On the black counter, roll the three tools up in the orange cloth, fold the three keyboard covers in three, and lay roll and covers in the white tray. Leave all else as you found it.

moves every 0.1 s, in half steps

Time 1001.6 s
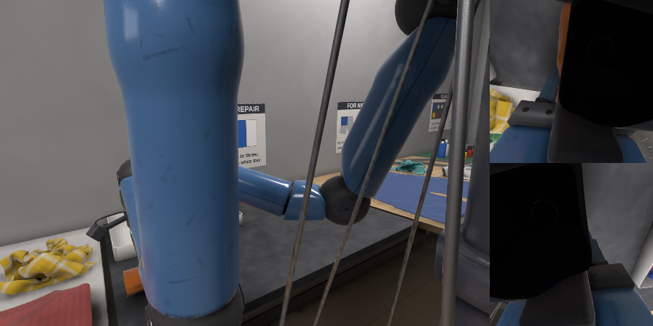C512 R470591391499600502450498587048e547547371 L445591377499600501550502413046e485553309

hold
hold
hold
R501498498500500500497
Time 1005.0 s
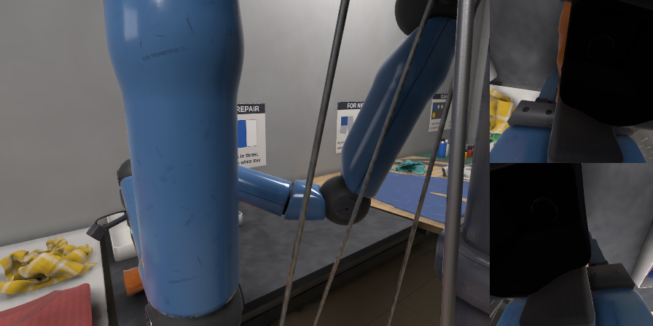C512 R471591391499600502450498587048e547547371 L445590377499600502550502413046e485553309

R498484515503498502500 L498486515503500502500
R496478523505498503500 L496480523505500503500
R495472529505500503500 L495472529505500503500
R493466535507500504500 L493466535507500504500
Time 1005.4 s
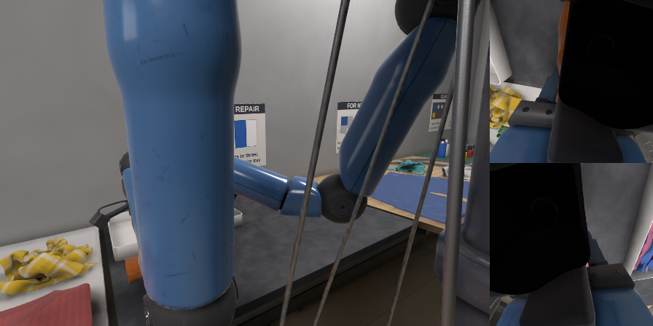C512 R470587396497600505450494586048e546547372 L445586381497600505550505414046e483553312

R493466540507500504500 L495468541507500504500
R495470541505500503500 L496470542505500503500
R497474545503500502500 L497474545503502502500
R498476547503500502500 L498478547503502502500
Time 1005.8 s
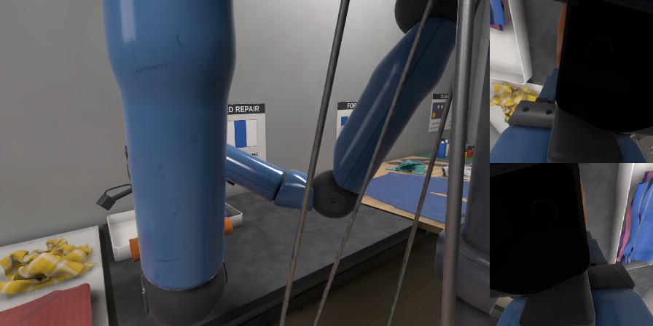C512 R469579407495599509450489586048e544545375 L444579392494599509550511414046e480552320

R499480550 L499482550
R500482551 L500484551502500501500
R500484551502500501500 L499484550
R499486550 L499486550
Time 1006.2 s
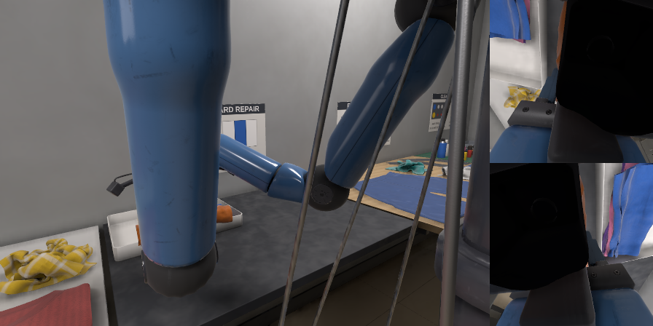C512 R469576418495599510450488586048e541543380 L443576404494599510550512414046e476550329

R496488551 L499488550
R496490551 L496490551
R493494552 L493494552
R493498552 L493498552
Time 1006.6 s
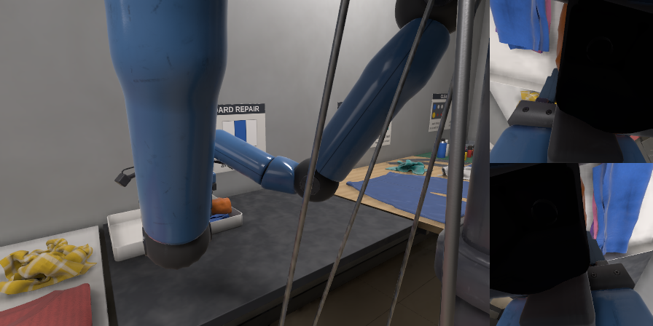C512 R467574430495599510450488586048e537540385 L442574415494599510550512414046e473546339

R493498552 L493498552
R493498552 L493498552
R493498552 L494498550
R491498551 L493500552
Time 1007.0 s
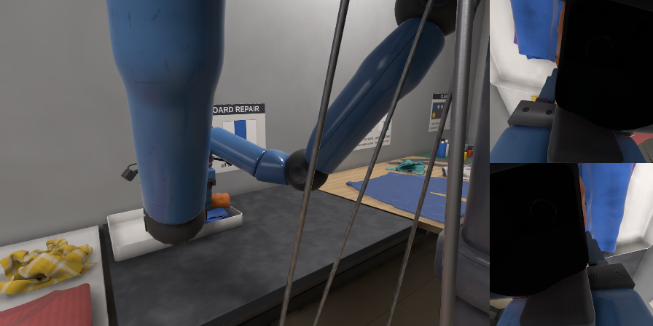C512 R466574441495599510450488586048e534536392 L441574427494599510550511414046e470542349

R491498551 L493500552
R493498552499500502500 L493498552500500500500
R494498550 L492498549
R492498549500500500500 L493498547501500498500
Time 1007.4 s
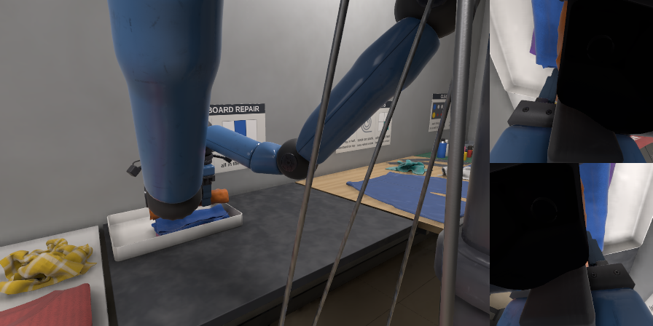C512 R464574453494599509450489586048e531531399 L439574438494599509550511414046e468536358

R493498540 L495498541
R495496532 L495498532500500500500
R497498521 L497500521
R497498512 L500498512
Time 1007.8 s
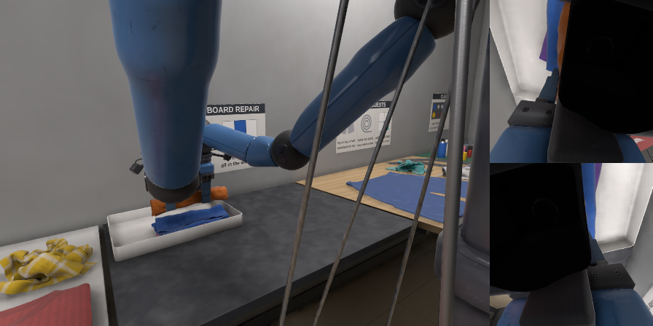C512 R463574459495599510450489586048e528526403 L438574444495599509550510414046e466531365

R500498504 L500498504
hold
hold
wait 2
B501500500
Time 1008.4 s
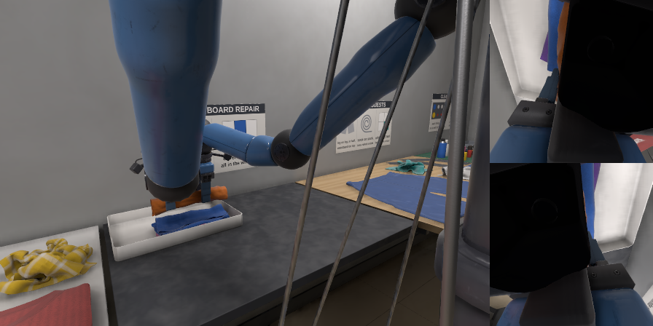C512 R463574459495599510450489586048e528526404 L438574445495599509550511414046e466530365

B503500500
B505500500
B506500500
B507500500
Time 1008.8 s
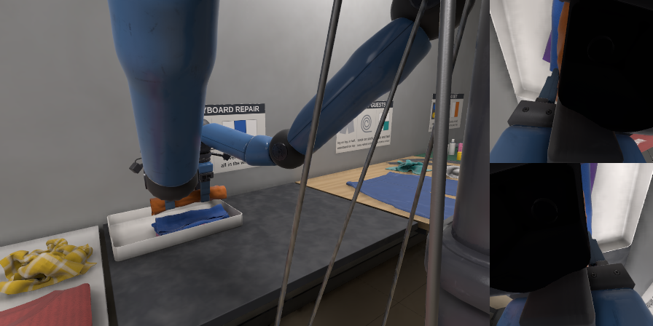C512 R462574461495599510450489586048e527526405 L437574447495599509550511414046e465530367

B508500500
B509500500
B510499500
B510499500
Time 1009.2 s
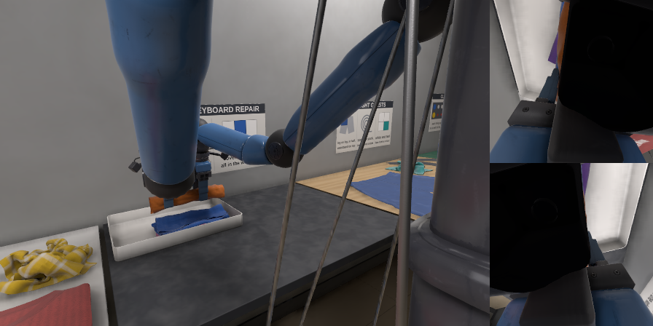C512 R460574465495599510450489586048e525526409 L435574451495599509550511414046e463530370

B510500500
B510500500
B509500500
B508500500
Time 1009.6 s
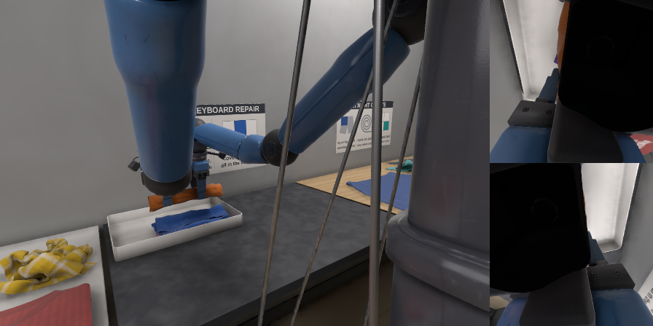C512 R458574469495599510450489586048e523526413 L433574454495599509550511414046e461530374

B507500500
B506500500
B505500500
B504500500
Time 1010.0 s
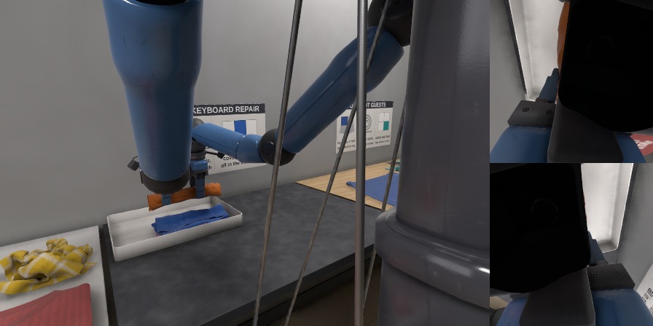C512 R456574471495599510450489586048e521526415 L431574457495599509550511414046e460530376

hold
hold
B501500500
B504500500
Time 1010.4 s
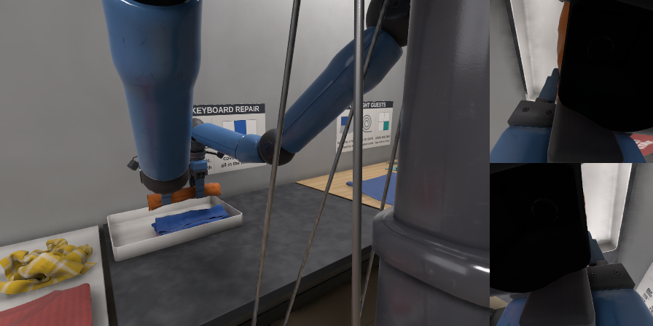C512 R456574471495599510450489586048e521526416 L431574457495599509550511414046e459530377

B506500500
B507500500
B509499500
B510499500
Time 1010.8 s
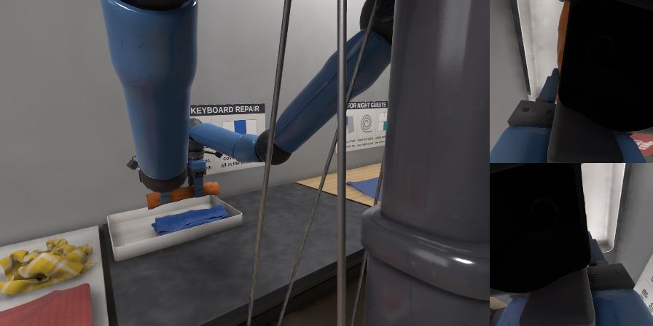C512 R454574475495599510450489586048e520526418 L429574460495599509550511414046e458530380

B510500500
B509500500
B509500500
B508500500
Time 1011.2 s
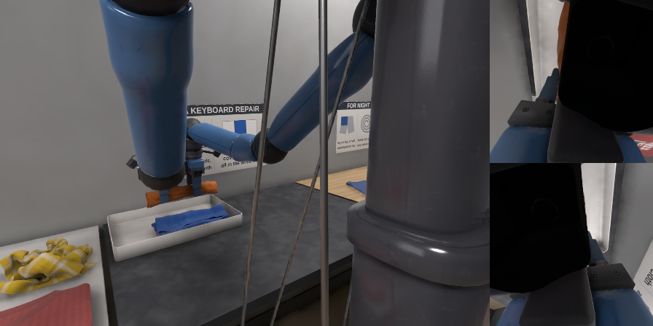C512 R452574478495599510450489586048e517526422 L427574464495599509550511414046e456530383

B507500500
B505500500
B504500500
hold
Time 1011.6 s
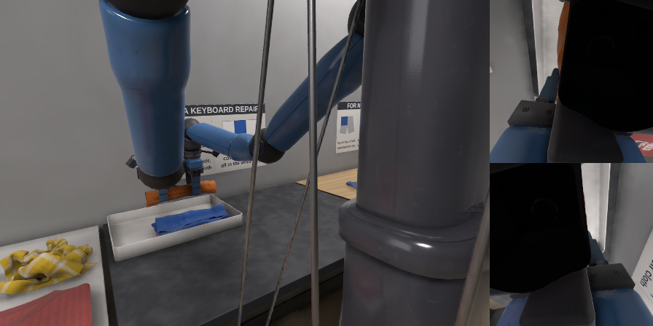C512 R451574480495599510450489586048e516526424 L426574466495599509550511414046e455530386

hold
hold
hold
hold
hold
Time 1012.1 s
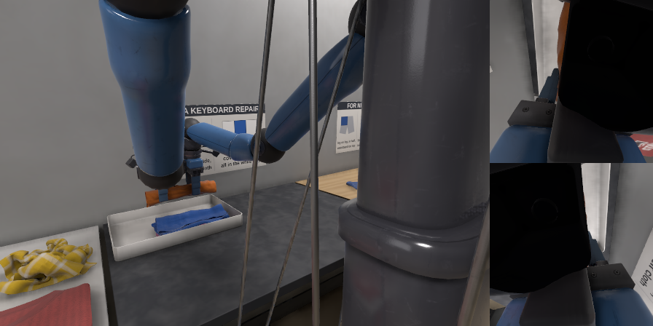C512 R451574480495599510450489586048e516526424 L426574466495599509550511414046e455530386

hold
hold
hold
hold
R500496500e499510502 L500498500e499510502
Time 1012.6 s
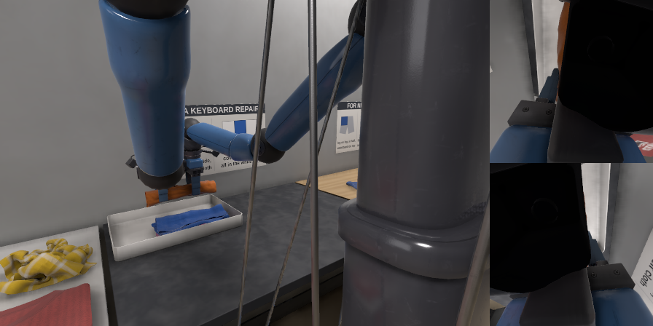C512 R451574480495599510450489586048e516526424 L426574466495599509550511414046e454530386

Re496520502 Le498518503
Re496524502 L500496500e499524506
Re495526504 L500496500e499526506
Re495530504 Le498530508
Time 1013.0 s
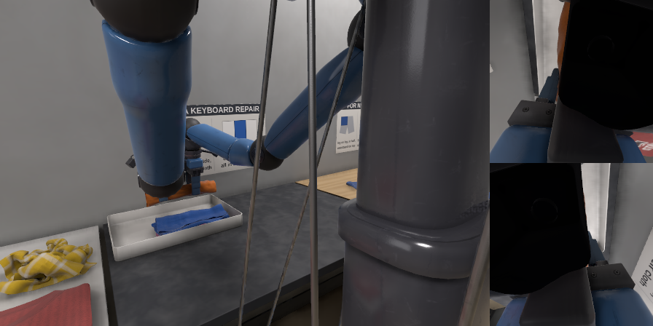C512 R451574480495599510450489586048e515531425 L426574466495599509550511414046e454535387

Re495530504 Le498530508
Re494530506 Le497528510
Re494528506 Le497526510
R501500498e495524504 L501500498e498524508
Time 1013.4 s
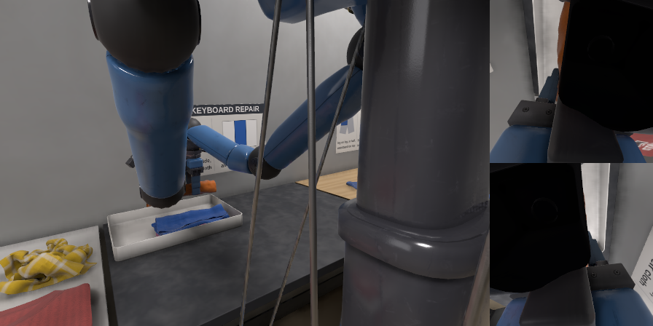C512 R451574480495599510450489586048e514538426 L426574466495599509550511414046e453542389

Re495520504 Le499520506
L500500500
R500500500e496508502 Le498508503
hold
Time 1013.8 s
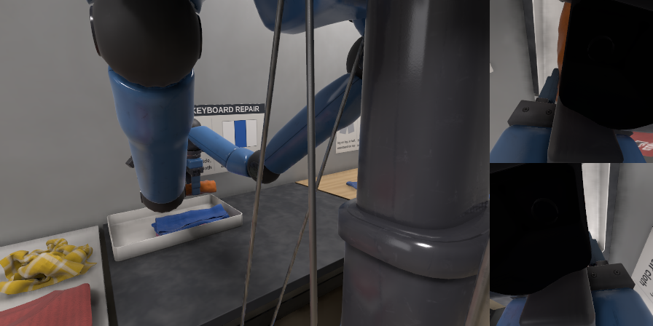C512 R451574480495599510450489586048e513541426 L426574466495599509550511414046e453545390

hold
R500498500
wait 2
R501502498 L501504498
R501506498498500499500 L501508498498500499500
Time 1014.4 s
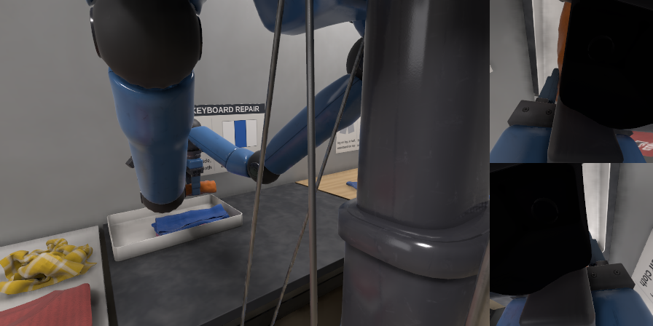C512 R451574480495599510450489586048e513541426 L426574466495599509550511414046e453545390

R501514498 L501514498
R501520498498500499500 L501520498498500499500
R501524498496500500500 L502524497497500498500
R501522498496500500500 L501524498497500498500
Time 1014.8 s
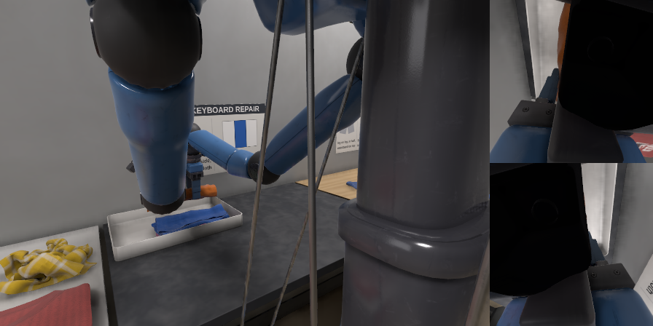C512 R451579480496600507450491586048e514541427 L426579465496600507550508414046e453545389

R501522498497500498500 L501524498497500498500
R500524500497500498500 L501524498497500498500
R499522502497500498500 L500524500
R499522502497500498500 L499524502497500498500
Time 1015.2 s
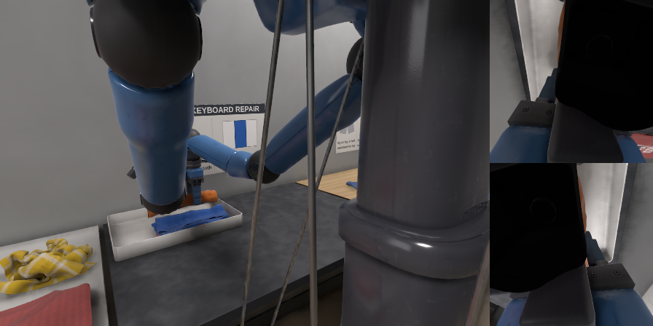C512 R451584480498600504450495586048e513541427 L426584465497600505550506414046e453546389

R497522505498500499497 L497522505497500498500
R495520509497500501500 L495520509497500498500
R494518510496500500497 L494520510497500498500
R492516514497500498500 L493518512497500498500
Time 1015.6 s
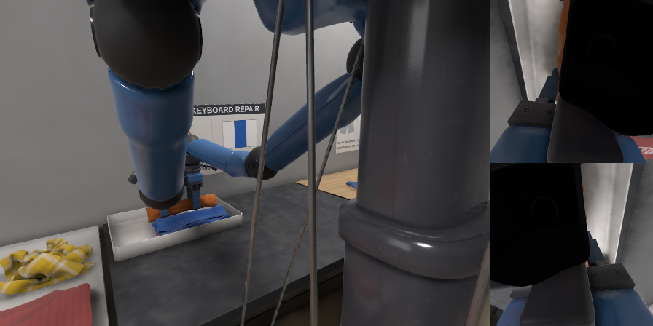C512 R450589481499600502450498587048e512538429 L425589467499600502550502414046e452543391

R491516516497500498500 L492516514
R492516514497500498497 L492516514498500499500
R492516514 L492516514497500498500
R492516514498500499497 L492516514497500498500
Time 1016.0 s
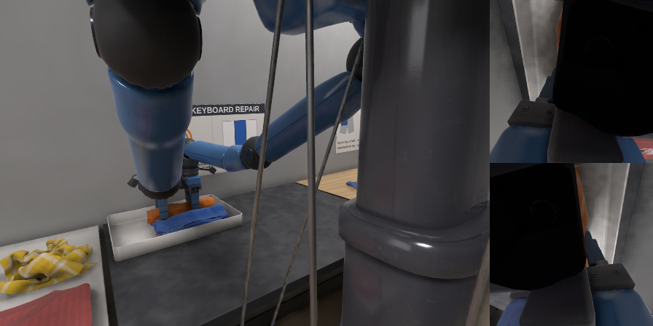C512 R449593485501600499450501586048e509531433 L424593470500600499550499414046e450538395

R493516512 L493516512
R494516510498500499500 L494518510498500499500
R496512507 L496514507
R498506503 L498506503
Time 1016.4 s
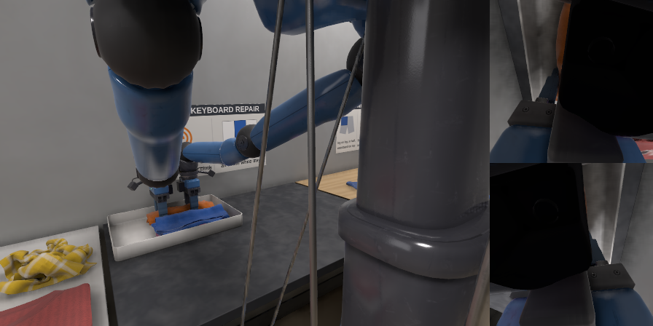C512 R447597487501600498450502586048e506523436 L422597473501600498550497414046e448533399

L500504500
hold
hold
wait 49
R500496500 L501496498
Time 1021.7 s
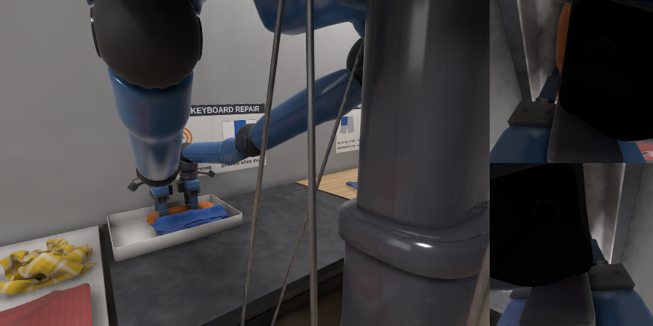C512 R447597487501600498450502586048e506523437 L422597473501600498550497414046e448533399

R500492500 L501492498
R501486498502502501500 L502486497502502501500
R503478495 L503478495
R504476493503500502500 L505476491502500501500
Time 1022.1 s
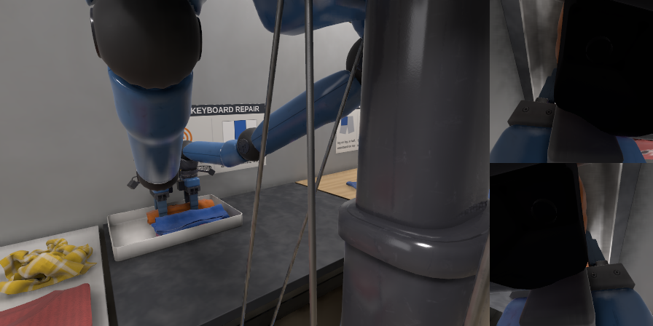C512 R447594487501600499450501586048e507527435 L422594472501600499550499413046e449535398

R505476491503500502500 L505474491503500502500
R507478488502502501497 L507478488503500502500
R507478488502502501497 L507478488
R508480486503500502500 L508482486502500501500
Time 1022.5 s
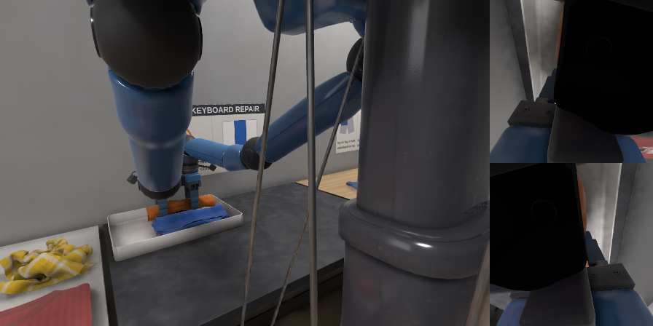C512 R449589484499600501450499587048e510533432 L424589470499600501550501413046e451539394

R509482484 L510484483
R511486481502500501500 L511486481502500501500
R510488483 L510488483502500501500
R508492486500500500497 L508492486
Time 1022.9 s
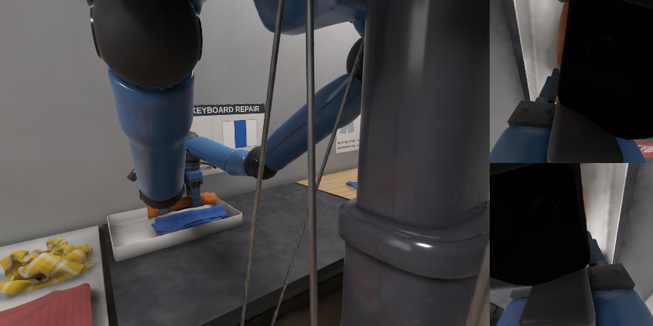C512 R451586481498600503450497586048e513539428 L426586466498600503550503414046e452544391

R505494491 L505494491
R502496497500500500497
hold
R500500500500500500497
R500500500500500500497
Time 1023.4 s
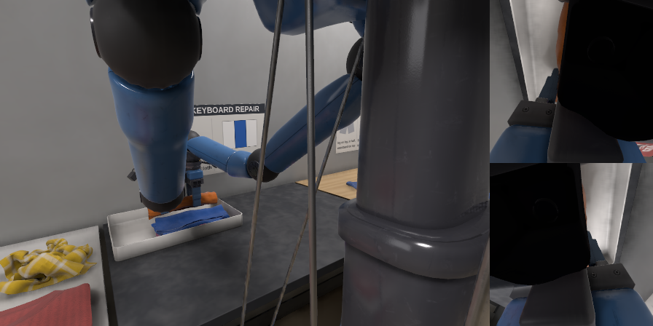C512 R451585480498600503450497586048e513540428 L426586465499600502550503414046e453545390

R500498500500500500497 L501498498502500501500
R500498500500500500497
hold
hold
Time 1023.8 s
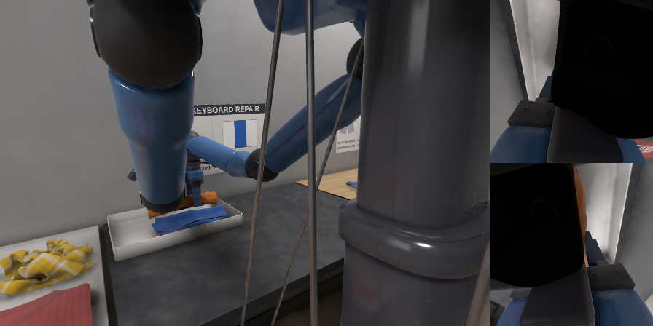C512 R451585480499600503450497586048e513540428 L426586465498600503550504414046e453545390

R500500500502502501497
hold
L500500500
R499500502 L499502502
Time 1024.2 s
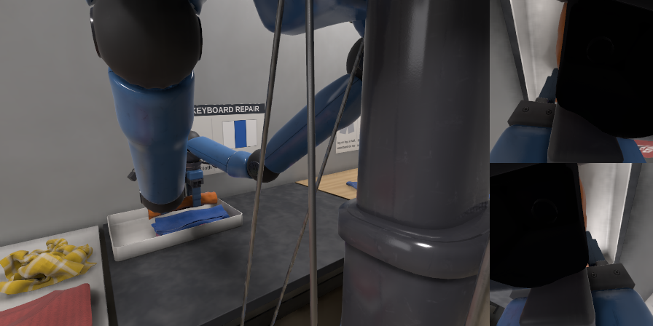C512 R451586480498600503450496587048e513540427 L426586465498600503550504414046e453545390

R498504503498500499500 L498506503
R497510505 L497510505498500499500
R496514507498500499500 L496514507
R495514509498500499497 L495514509498500499500
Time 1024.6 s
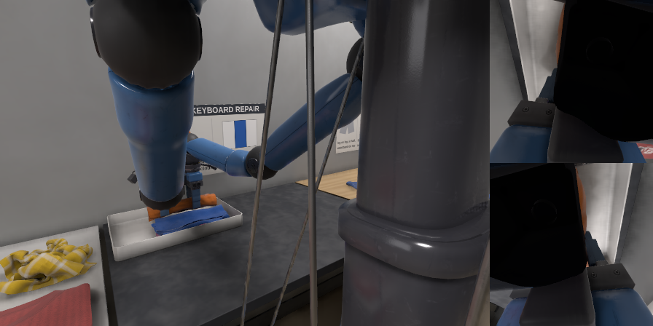C512 R451588481499600502450498587048e512538429 L426589467499600502550503414046e452544391

R495516509 L496514507
R497516505498500499497 L497516505498502499500
R497516505498500499497 L497518505497502498500
R496516507498500499500 L497516505
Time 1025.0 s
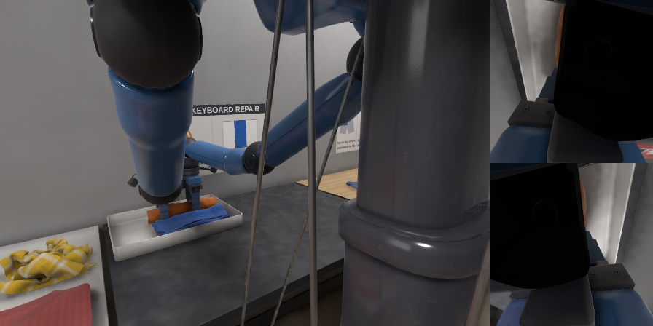C512 R450592483500600501450500586048e511536430 L425592468500600500550500413046e451541393

R495514509497500501497 L496514507498500499500
R493510512497500501500 L494512510
R493510512498502499500 L492510514498500499500
R492508514498502499497 L492508514
